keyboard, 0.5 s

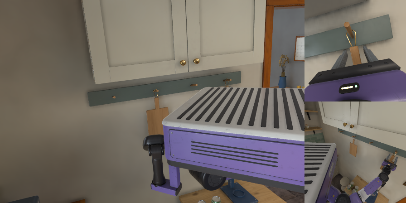R 502 358 1519, -28 -31 91, 96 0 29, 60. Camera 1888, -2 26 97, 100 9 0

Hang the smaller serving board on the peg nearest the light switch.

> d13 r1 s46
